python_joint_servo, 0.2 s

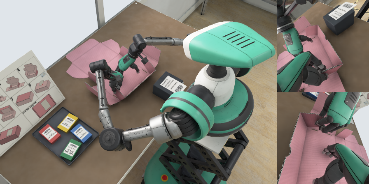R joints 63 24 -57 99 59 -85 1, 482 0 29, -11 -19 -97, 50 84 -22, 85, tips 15 -2 124, 21 96 126, 3 100 125, -12 97 122, -28 97 106. L joints 61 41 -46 99 86 -96 -41, 456 140 59, -10 21 -97, 4 98 21, 0, tips 16 -36 125, 22 -49 125, 4 -51 123, -13 -51 122, -28 -49 109. Torso joints 230. Base. Camera -107 746 1164, 34 -49 -80, -80 -60 3
right.servo_j([1.100, 0.424, -1.001, 1.725, 1.032, -1.476, 0.009])
right.gripper.move(0.085)
right.move_thumb(0.015, -0.002, 0.124)
right.move_index(0.021, 0.096, 0.126)
right.move_middle(0.003, 0.100, 0.125)
right.move_ring(-0.012, 0.097, 0.122)
right.move_little(-0.028, 0.097, 0.106)
left.servo_j([1.058, 0.712, -0.805, 1.734, 1.508, -1.674, -0.719])
left.gripper.move(0.000)
left.move_thumb(0.016, -0.036, 0.125)
left.move_index(0.022, -0.049, 0.125)
left.move_middle(0.004, -0.051, 0.123)
left.move_ring(-0.013, -0.051, 0.122)
left.move_little(-0.028, -0.049, 0.109)
torso.move(0.230)
base.move(0.000, 0.000, 0.000)

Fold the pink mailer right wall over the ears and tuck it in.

right.servo_j([1.139, 0.394, -1.003, 1.709, 1.049, -1.556, 0.062])
right.gripper.move(0.084)
right.move_middle(0.006, 0.097, 0.126)
right.move_ring(-0.013, 0.096, 0.122)
left.servo_j([1.065, 0.680, -0.822, 1.658, 1.503, -1.679, -0.754])
left.move_thumb(0.015, -0.054, 0.119)
left.move_index(0.020, -0.041, 0.122)
left.move_middle(0.004, -0.051, 0.124)
left.move_ring(-0.012, -0.045, 0.119)
